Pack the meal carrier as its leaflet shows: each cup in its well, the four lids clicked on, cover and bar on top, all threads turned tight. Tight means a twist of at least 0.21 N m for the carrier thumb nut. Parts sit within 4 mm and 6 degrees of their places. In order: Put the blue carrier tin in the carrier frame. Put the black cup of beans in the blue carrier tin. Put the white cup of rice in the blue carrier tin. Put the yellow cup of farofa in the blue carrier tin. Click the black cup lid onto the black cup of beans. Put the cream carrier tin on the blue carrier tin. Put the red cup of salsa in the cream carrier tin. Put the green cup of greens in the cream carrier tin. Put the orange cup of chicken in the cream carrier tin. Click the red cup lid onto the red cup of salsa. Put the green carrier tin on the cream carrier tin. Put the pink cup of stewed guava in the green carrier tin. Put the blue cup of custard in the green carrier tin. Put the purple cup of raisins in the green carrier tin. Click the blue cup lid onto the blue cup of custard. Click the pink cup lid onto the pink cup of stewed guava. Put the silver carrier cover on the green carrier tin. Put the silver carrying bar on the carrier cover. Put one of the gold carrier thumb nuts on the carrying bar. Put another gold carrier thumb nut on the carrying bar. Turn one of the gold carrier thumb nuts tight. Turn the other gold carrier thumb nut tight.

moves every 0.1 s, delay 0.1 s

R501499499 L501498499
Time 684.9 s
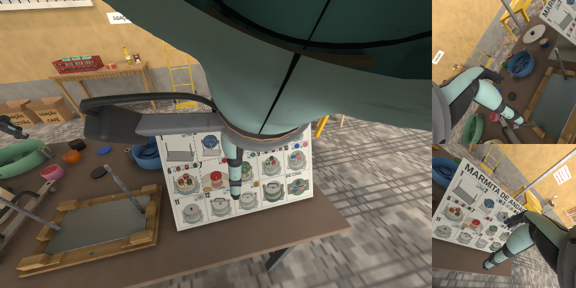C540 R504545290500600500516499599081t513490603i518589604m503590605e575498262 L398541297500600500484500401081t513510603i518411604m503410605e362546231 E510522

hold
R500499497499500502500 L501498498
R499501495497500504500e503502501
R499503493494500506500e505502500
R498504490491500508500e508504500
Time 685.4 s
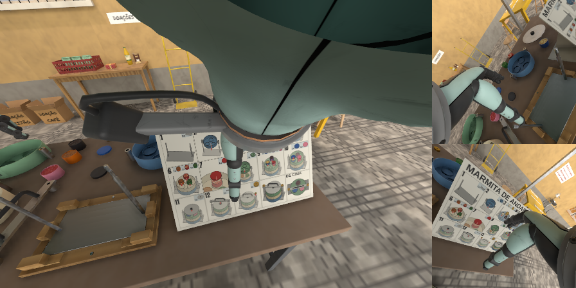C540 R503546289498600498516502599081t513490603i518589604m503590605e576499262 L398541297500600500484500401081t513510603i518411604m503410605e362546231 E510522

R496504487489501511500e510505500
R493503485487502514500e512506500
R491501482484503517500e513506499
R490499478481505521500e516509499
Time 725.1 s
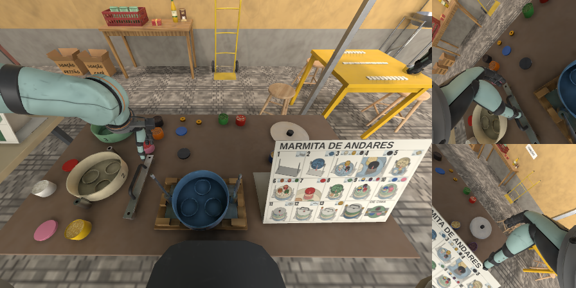C552 R600538314500600499483501599081t513490603i518589604m503590605e621516223 L445593316500595468513468406067t513501605i517421605m503421605e387515275 E500543

R498521498e493516498 L499522499e493533507
R500518498e494517500 L499519498e494530505
R500517498e494518501 L499518498e494530505
R500518498e495520501 L500517499e494531506
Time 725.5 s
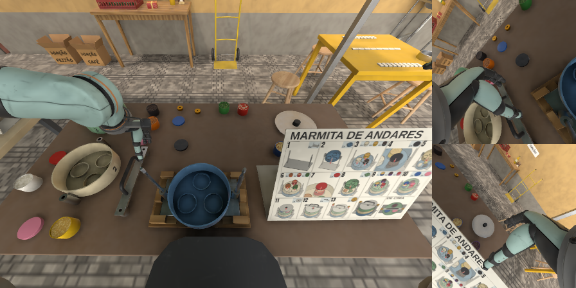C555 R600537307500600499483501599081t513490603i518589604m503590605e618511215 L445593310500595467513468406067t513501605i517421605m503421605e384518271 E500543

R499517498e495520501 L500517499e494531506
R499515497e494520500 L500516498e494531505
R499511496e494521500 L499511498e494530504
R500504496501500500500e496516500 L499504498501500500500e495523502
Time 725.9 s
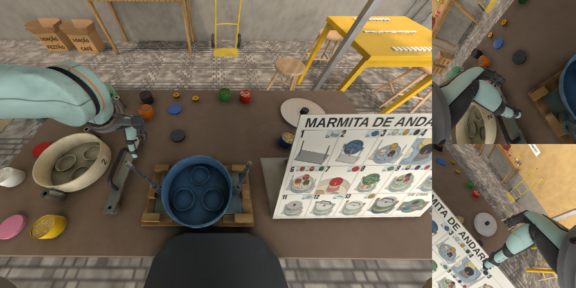C558 R600534300500600499483501599081t513490603i518589604m503590605e615507207 L445589303500595467513468406067t513501605i517421605m503421605e381520266 E500543

R500498496 L500498498e497510501
hold
hold
hold
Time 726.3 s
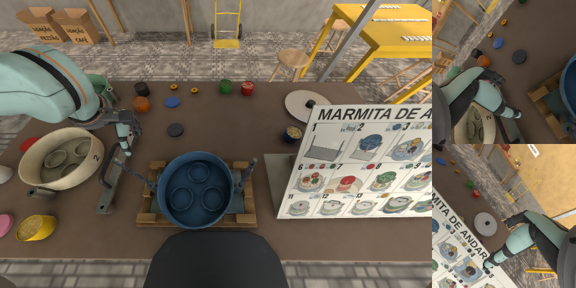C560 R600529296500600500483500599081t513490603i518589604m503590605e614506203 L445584299500595469513469406067t513501605i517421605m503421605e380520263 E500543

L499500501
L499495502
L498489505501501500500
L494486517503501500500
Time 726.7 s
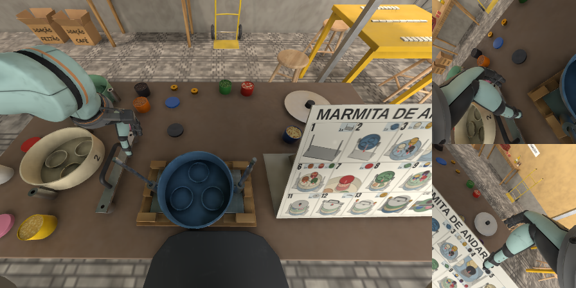C560 R600530296500600500483500599081t513490603i518589604m503590605e614506203 L445584300500595468513468406067t513501605i517421605m503421605e380520263 E500543

L489487530504501500500
L486493540505502500500
L484499545506503500500
L484503546506502500500
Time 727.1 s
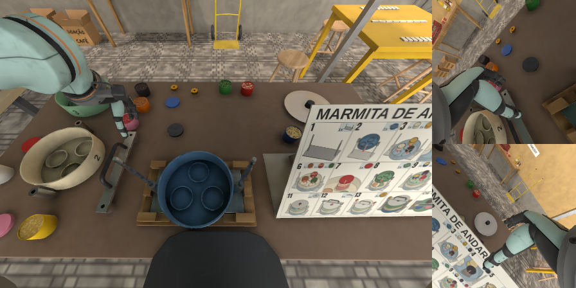C560 R600530296500600500483500599081t513490603i518589604m503590605e614506204 L441579313499596473511473404067t513501605i517421605m503421605e379521263 E500543

L484504546507502500500
L484505546507502500500
L484507546506502500500
L484507547506502499500
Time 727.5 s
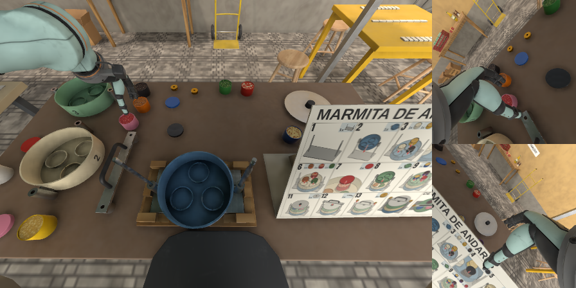C560 R600530296500600500483500599081t513490603i518589604m503590605e614506203 L434581333499598481507481402067t513501605i517421605m503421605e381525268 E500543

L484507547506502499500e511511518
L484508546506502500500e513511519
L484509546507502500500
L484511545507502500500
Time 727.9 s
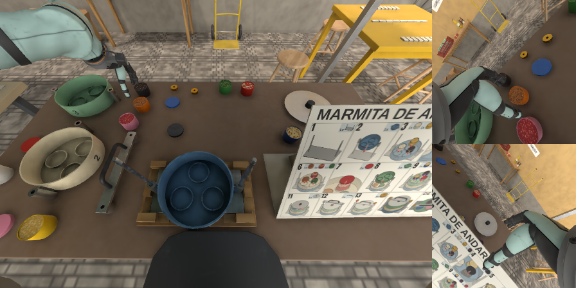C560 R600530296500600500483500599081t513490603i518589604m503590605e614506203 L427585355499599487504487401067t513501605i517421605m503421605e386530276 E500543

L485514544508503500500
L487518539507502500500
L489520532505501500500
L493518519504501500500
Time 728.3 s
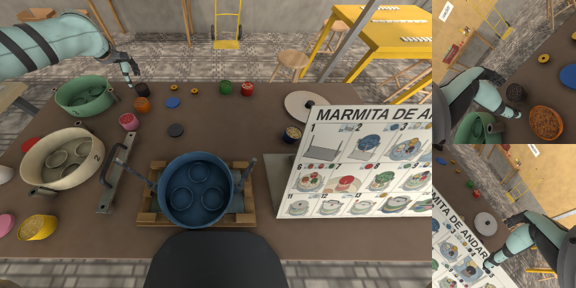C560 R600530296500600500483500599081t513490603i518589604m503590605e614506203 L421592374500600496500496400067t513501605i517421605m503421605e392538284 E500543

L497513507
L499506502
hold
hold
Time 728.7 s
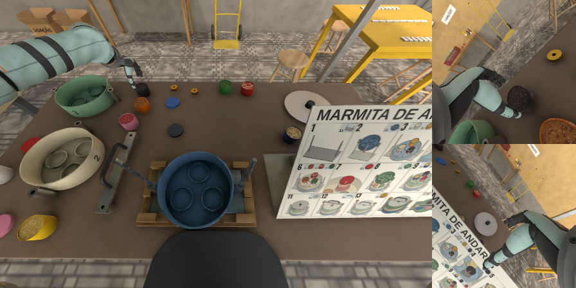C560 R600530296500600500483500599081t513490603i518589604m503590605e614506203 L419598380500600499499499400067t513501605i517421605m503421605e395543287 E500543

hold
L501504498501500500500t500499500i500501500m500501500
L501510497t500493501i500505501m500503500
L501515497t500499500i500501500m500501500
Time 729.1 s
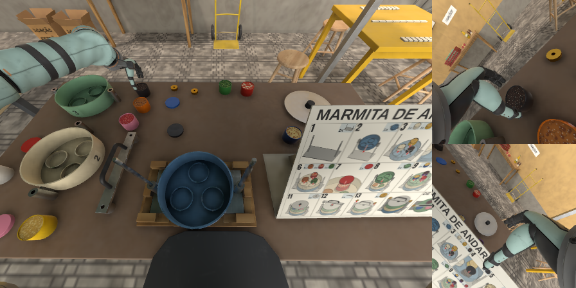C560 R600530296500600500483500599081t513490603i518589604m503590605e614506203 L419600380500600500500500400066t513500605i517421605m503421605e395544287 E500543

L501518497t500492500i500505500m500503500
L500516498t499502499i500498499m500499500
L500510499
Lm500499500
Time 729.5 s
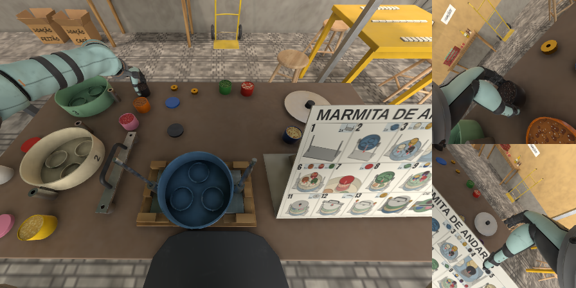C560 R600530296500600500483500599081t513490603i518589604m503590605e614506203 L419607379500600500500500400060t513496605i517424605m503423605e395547287 E500543

L500500498t500502500
hold
hold
Lt500497500i500504500m500503500
Lt500491500i500507500m500508500
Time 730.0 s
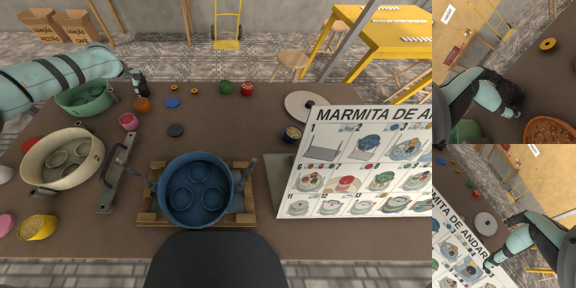C560 R600530296500600500483500599081t513490603i518589604m503590605e614506203 L419608379500600500500500400064t512499605i517422605m503422605e395548287 E500543

Lt500490500m500510500
Lt500496500i500506500m500505500
Lt500496500i500505501m500504500
Lt500497500i500503501m500501500
Lt500492499i500504500m500502499
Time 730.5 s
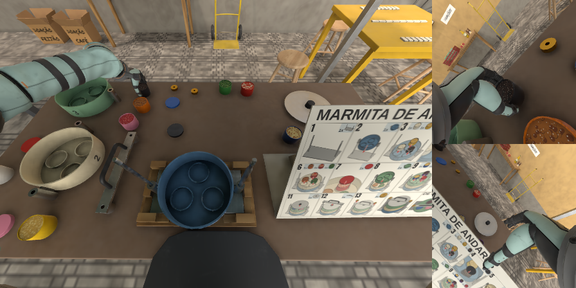C560 R600530296500600500483500599081t513490603i518589604m503590605e614506203 L419608379500600500500500400050t513492605i517430605m503430606e395548287 E500543

Lt501488499i500507499m500503499
hold
L500497499t501488499i500509499m500505499
L500496499
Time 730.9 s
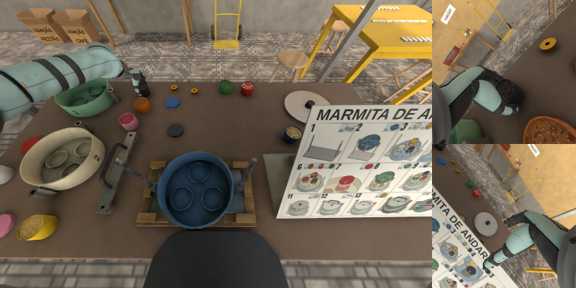C560 R600530296500600500483500599081t513490603i518589604m503590605e614506203 L419608379500600500500500400048t513491604i518430605m503430605e395548287 E500543

L500493499e502496501
L500487498e501493501
L499477498e500490499
L499467499
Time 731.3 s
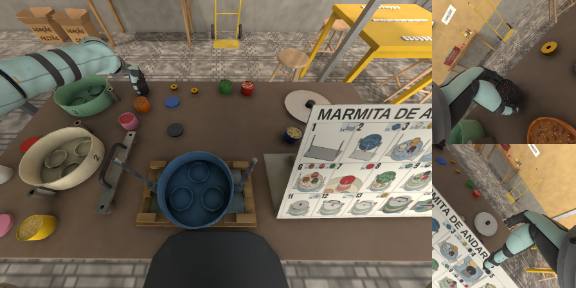C560 R600530296500600500483500599081t513490603i518589604m503590605e614506203 L419604379500600500500500400048t513491604i518430605m503431605e395545287 E500543

L500462499
L500464498
L500473498
L500483499
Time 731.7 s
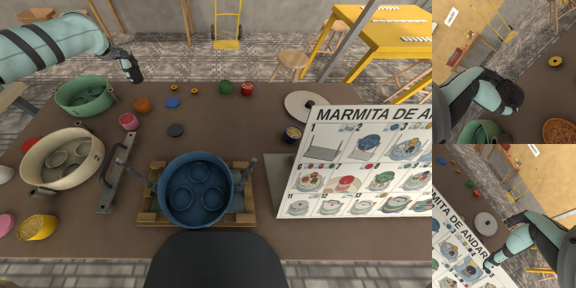C560 R600530296500600500483500599081t513490603i518589604m503590605e614506203 L419589379500600500500500400048t513491604i518430605m503431605e394539286 E500543

L500491499
L500496499
hold
hold
B499500500
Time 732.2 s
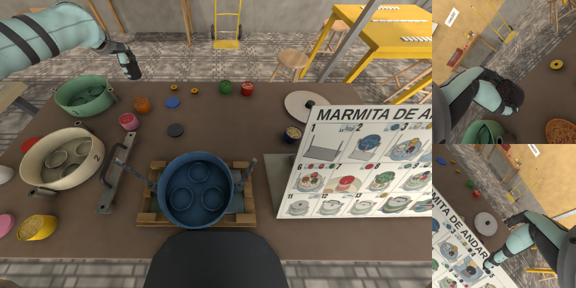C560 R600530296500600500483500599081t513490603i518589604m503590605e614506203 L419586379500600500500500400048t513491604i518430605m503431605e394538286 E500543

B492503500
B479508499
L498495495501500499500 B466512499
B455515499
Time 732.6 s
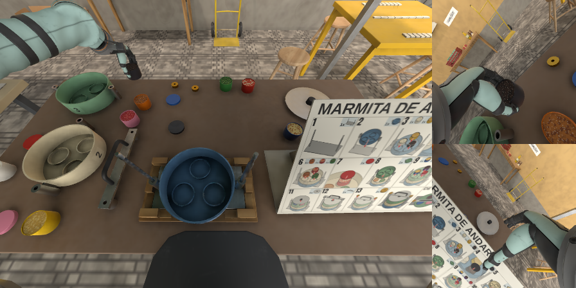C560 R600530295500600499483501599081t513490603i518589604m503590605e614506202 L419587378500600499499499400048t513491604i518430605m503431605e394537285 E500543

B449517498
L500499498 B449518498
B453517499
B461513499
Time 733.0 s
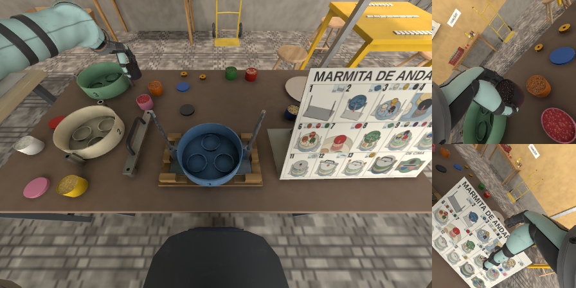C559 R600530296500600500483500599081t513490603i518589604m503590605e615506207 L419586380501600501500501400048t513491604i518430605m503431605e395538289 E500543

B474509499
B488504500
hold
hold
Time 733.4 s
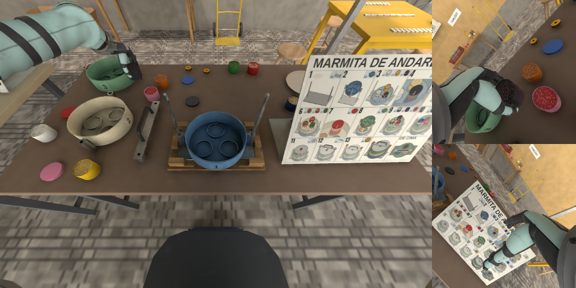C559 R601530297501600500483500599081t513490603i518589604m503590605e615506206 L420587380501600501500501400048t513491604i518430605m503431605e395539288 E500543

hold
hold
hold
hold
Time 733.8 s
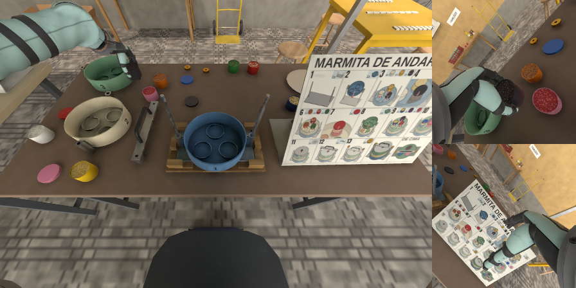C560 R600530296500600500483500599081t513490603i518589604m503590605e614506203 L419586379500600500500500400048t513491604i518430605m503431605e394538285 E500543

hold
hold
hold
L501492498500501500500
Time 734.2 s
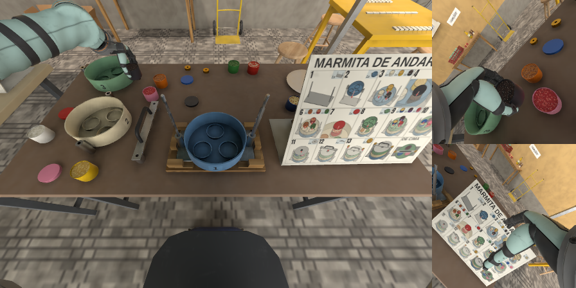C560 R600530296500600500483501599081t513490603i518589604m503590605e614506203 L419587379500600500500500400048t513491604i518430605m503431605e394538285 E500543

L505485497500503500500
L518481495500505500500
L531480492500508500500
L543484490500510500500t500487499m501504500
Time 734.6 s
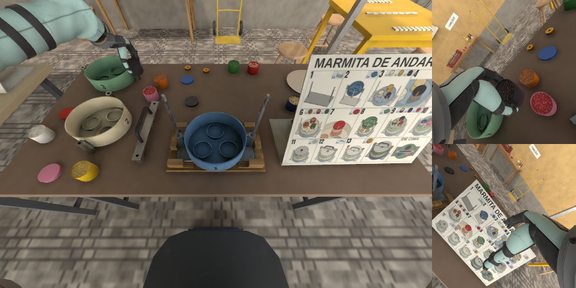C560 R600530296500600500483500599081t513490603i518589604m503590605e614506203 L425581378500600500494500400048t513491604i518430605m503431605e395536286 E500543

L550490488500511500500
L551495486500511500500
L551497484500510500500e514496508
L549497479500509499500e512493506
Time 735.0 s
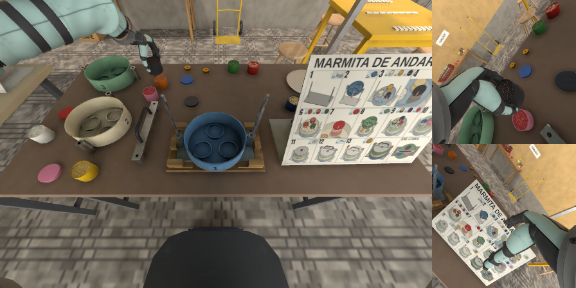C560 R600530296500600500483500599081t513490603i518589604m503590605e614506203 L447578373500600500477500403048t512491604i518430605m504431605e399534288 E500543

L546498473500509499500
L543498468500510500500
L540498465499511500500
L538498462499511499500
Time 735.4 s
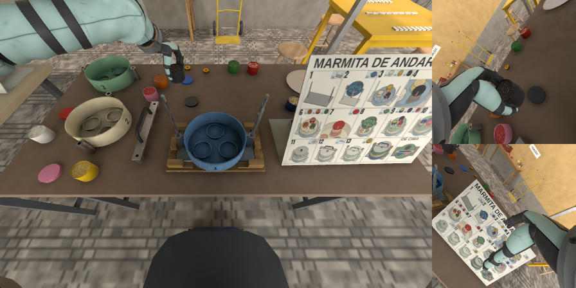C560 R600530296500600500483500599081t513490603i518589604m503590605e614506203 L467578361500600501463501407048t512491605i518430605m504431605e402531290 E500543

L535499459500511499500
L533498457500511500500
L531498456499510500500
L531498455499510500500t502487499
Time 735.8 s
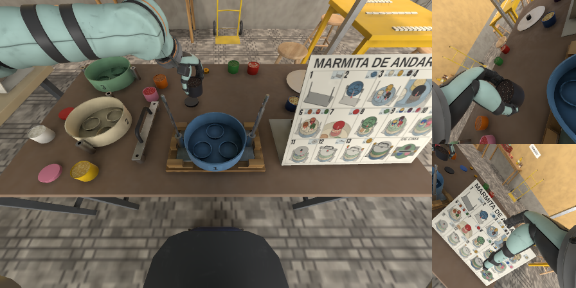C560 R600530296500600500483500599081t513490603i518589604m503590605e614506203 L483578343500600501449501414048t512491605i518430605m504431605e403529290 E500543

L530498454499510500500
L530499455499510499500
L530502455499511499500
L529505456499512500500e517496507
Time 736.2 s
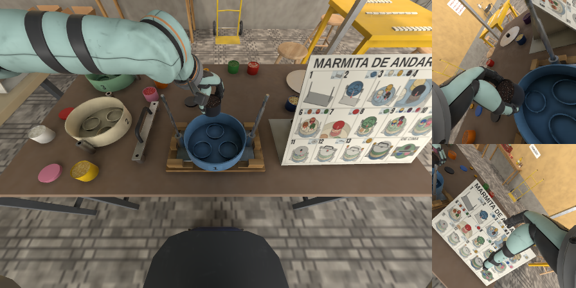C560 R600530296500600500483500599081t513490603i518589604m503590605e614506203 L496578324500600501436500423048t513491605i518430605m504431605e407527291 E500543

L528510458500512500500
L522519467500510500500
L514526478499507500500
L506524489
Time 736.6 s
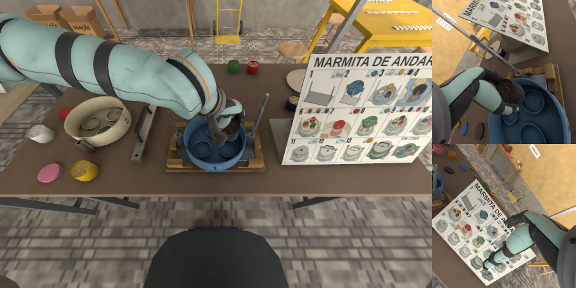C560 R600530296500600500483500599081t513490603i518589604m503590605e614506203 L507585308499600501425500434048t513491605i518430605m504431605e415527295 E500543

L500515496500501499500
L498507499
L499501499
hold
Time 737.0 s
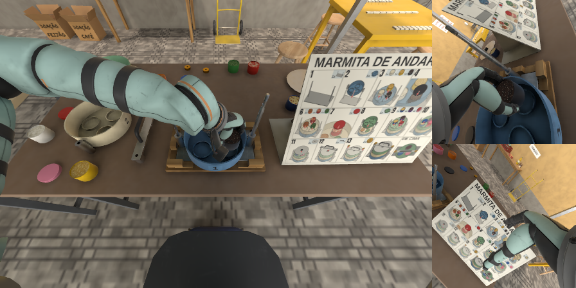C560 R600530296500600500483500599081t513490603i518589604m503590605e614506203 L508591306500600500424500436048t513491605i518430605m504431605e417532296 E500543

hold
L498503499
L496509499
L496514499
L497518499
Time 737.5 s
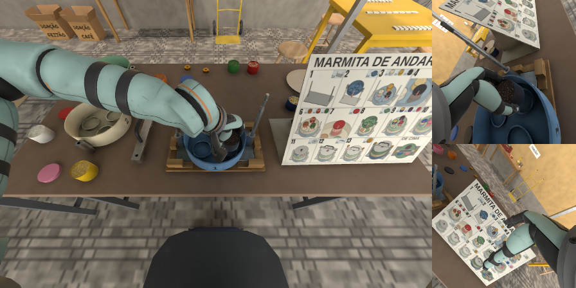C560 R600530296500600500483500599081t513490603i518589604m503590605e614506203 L508593306500600500424500436048t513491605i518430605m504431605e417534297 E500543

L499515498
L499510498
L499507499
L499506499
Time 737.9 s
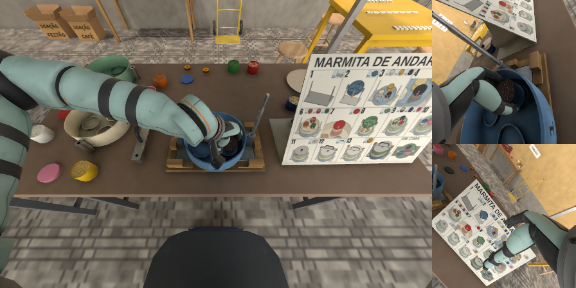C560 R600530296500600500483500599081t513490603i518589604m503590605e614506203 L507600306500600500424500436048t513491605i518430605m504431605e417540298 E500543

L499503499
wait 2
Lt500494500i499504500m500502500
Lt500501500i500501500m500501500
Li500499500m500499500
Lt500501500i500498500m500498500
Lt500502500i500498500m500497500
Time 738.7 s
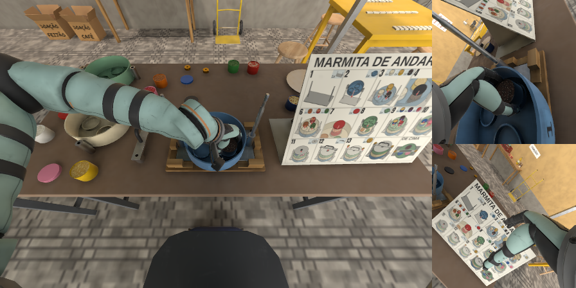C560 R600530296500600500483500599081t513490603i518589604m503590605e614506203 L507602306500600500424500436051t513493605i518428605m504429605e417541298 E500543

Lt500503500i500497500m500497500
Lt500508500i500492500m500492500
Li500493500m500492500
hold
hold
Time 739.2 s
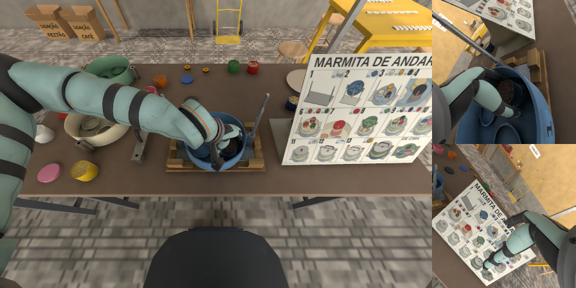C560 R600530296500600500483500599081t513490603i518589604m503590605e614506203 L507602306500600500424500436066t513500605i518421605m504422606e417541298 E500543

L499496499
L499490499
L499481499
L499470499
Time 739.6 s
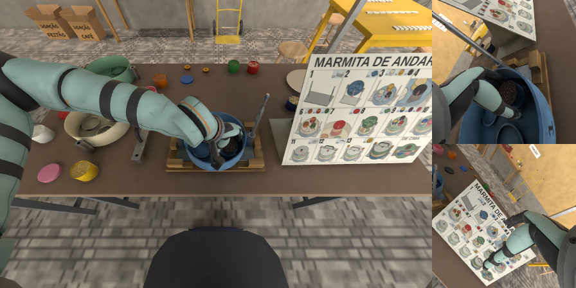C560 R600530296500600500483500599081t513490603i518589604m503590605e614506203 L507600306500600500424500436068t513501605i518421605m504420605e417540298 E500543

L500460499
L500454499
L499451499
L499450499
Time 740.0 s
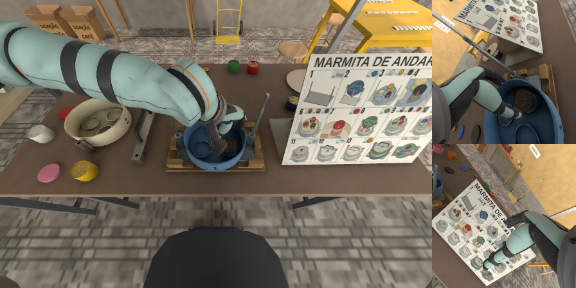C560 R600530296500600500483500599081t513490603i518589604m503590605e614506203 L507582306500600500424500436068t513501605i518420605m504420605e416528295 E500543

L499453499
L499457499
L499466499
L499477499
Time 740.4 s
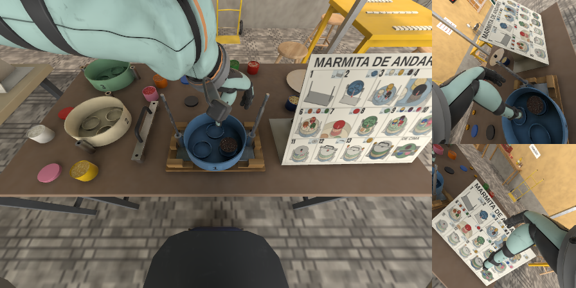C560 R600530296500600500483500599081t513490603i518589604m503590605e614506203 L507563306500600500424500436068t513501605i518420605m504420605e415516290 E500543

L499487499
hold
L499498499
hold
hold
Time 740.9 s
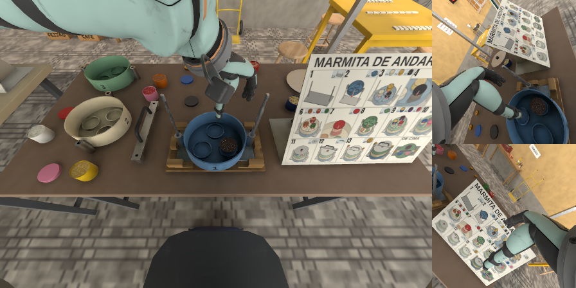C560 R600530296500600500483500599081t513490603i518589604m503590605e614506203 L507559306500600500424500436068t513501605i518420605m504420605e415513289 E500543

B498504500
B492514500
B484527500
B479538500
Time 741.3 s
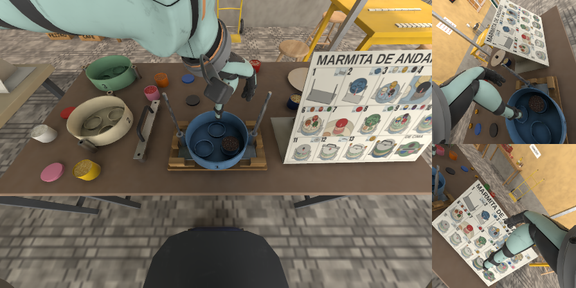C560 R600530296500600499483501599081t513490603i518589604m503590605e613506203 L506559305499600500424499435068t513501605i518420605m504420605e414513288 E500543

B476543500
B476541500
B481534500
B488522500
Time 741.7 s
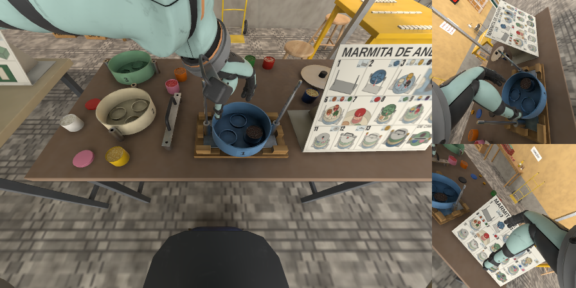C560 R600529296501600500483500599081t513490603i518589604m503590605e618506205 L508558306501600501424501436068t513501605i518420605m504420605e418513291 E500543

hold
hold
hold
hold
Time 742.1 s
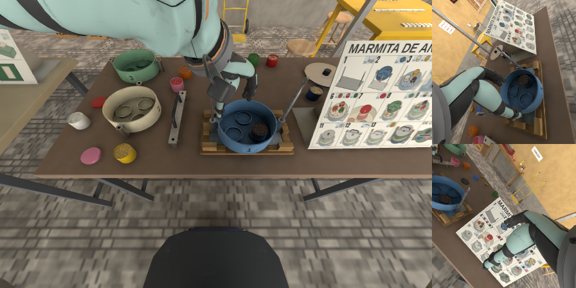C560 R601530296500600499483501599081t513490603i518589604m503590605e614506204 L507559306500600500424500436068t513501605i518420605m504420605e415513289 E500543

hold
hold
hold
hold
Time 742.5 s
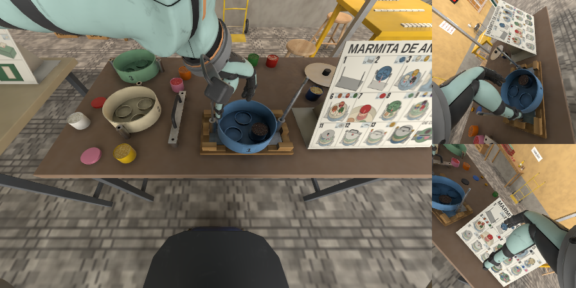C560 R600529296501600500483500599081t513490603i518589604m503590605e614506204 L507558306500600500424500436068t513501605i518420605m504420605e415513289 E500543

hold
hold
L496493499500499500500
L491488500500497500500
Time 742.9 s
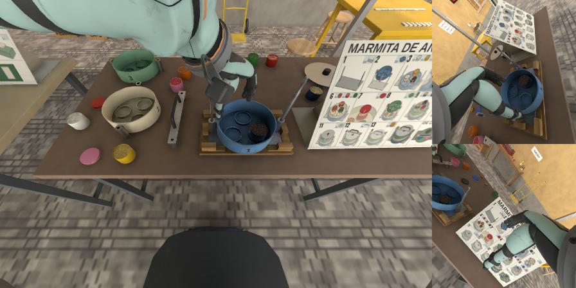C560 R600530296500600500483500599081t513490603i518589604m503590605e614506203 L507558306500600500424500435068t513501605i518420605m504420605e414513289 E500543

L479488503500495500500
L465491506500492500500
L455498509500489500500
L451504510500487500500
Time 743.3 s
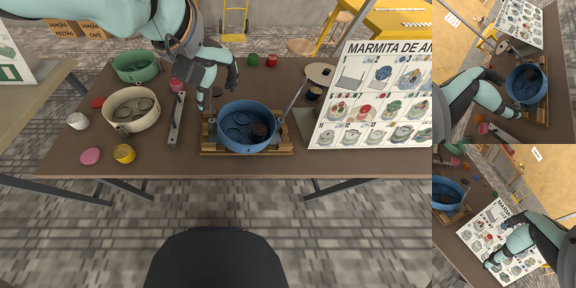C560 R600530296500600500483500599081t513490603i518589604m503590605e614506203 L496555308500600500430500428068t513501605i518420605m504420605e407512284 E500543

L450508510500488500500
L450511510500489501500t499500500
L450512510500490501500
L451512510500490501500
